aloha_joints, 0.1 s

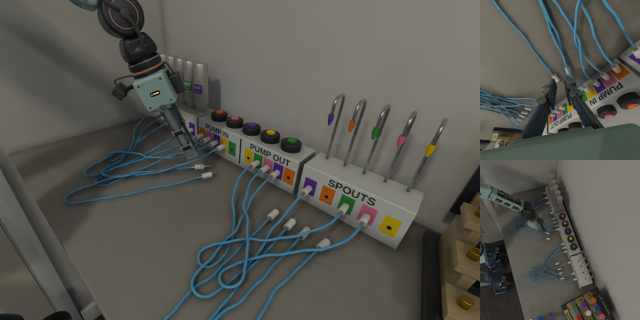R joints -56 30 -58 118 23 30 24, 522 -2 949, 29 -22 -93, 60 80 0, 19. Torso joints 335. Base. Camera 220 -419 1227, 65 56 -52, 68 -74 6
[-0.971, 0.530, -1.009, 2.057, 0.396, 0.519, 0.415, 0.13, 0.335, 0.000, 0.000, 0.000]

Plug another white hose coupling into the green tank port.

[-0.921, 0.523, -0.951, 2.090, 0.413, 0.458, 0.355, 0.13, 0.335, 0.000, 0.000, 0.000]
